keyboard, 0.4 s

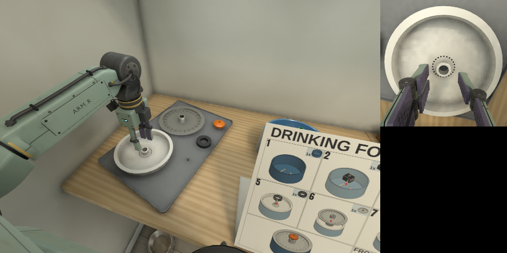R -163 397 375, 0 100 0, -31 0 -95, 44. Base. Camera 469, 0 67 75, 100 0 0

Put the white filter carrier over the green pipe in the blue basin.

> f2
